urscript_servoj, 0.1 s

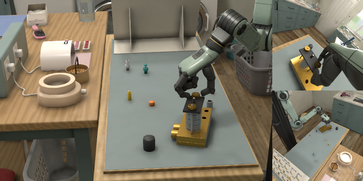R joints -40 5 116 -26 -93 38, 501 257 140, 0 0 -100, 99 -10 0, 20, tips 22 28 128, 23 82 130, 8 52 83, -13 50 72. Torso joints 793. Base. Camera 1059 1447 808, -26 -86 -44, -95 31 -3
servoj([-0.6993, 0.0939, 2.0193, -0.4466, -1.6226, 0.6682])
rq_move(210)
set_thumb([0.022, 0.028, 0.128])
set_index([0.023, 0.082, 0.130])
set_middle([0.008, 0.052, 0.083])
set_ring([-0.013, 0.050, 0.072])
set_torso([0.793])
set_base([0.000, 0.000, 0.0000])

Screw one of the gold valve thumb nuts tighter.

rq_move(217)
set_thumb([0.022, 0.031, 0.128])
set_index([0.023, 0.081, 0.131])
set_middle([0.007, 0.052, 0.089])
set_ring([-0.013, 0.049, 0.078])
set_base([0.000, 0.000, 0.0002])
